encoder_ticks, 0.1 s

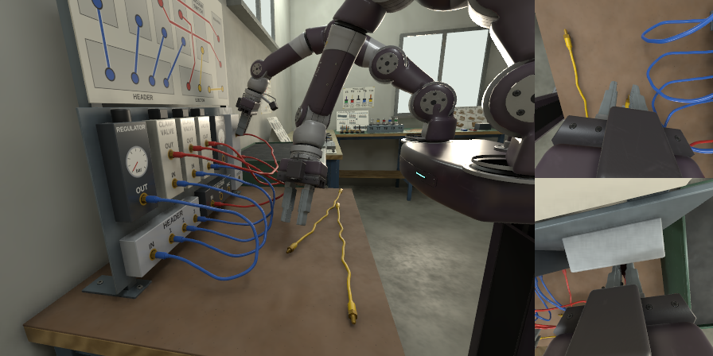R joints 12 48 -4 69 7 45 -16, 645 -296 256, 40 1 -92, 0 -100 -1, 12. L joints -25 16 43 96 -46 37 136, 399 135 106, 15 41 -90, 95 -33 1, 25. Torso joints 767. Base. Camera 334 647 330, 22 -94 -25, -98 -21 -4
2186,2593,1997,2834,2130,2560,1862,12,1765,2232,2534,3140,1526,2469,3595,25,767,0,0,2048

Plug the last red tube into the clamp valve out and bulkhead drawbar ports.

2186,2590,2003,2841,2141,2518,1853,0,1767,2240,2530,3134,1530,2471,3588,25,767,0,0,2048
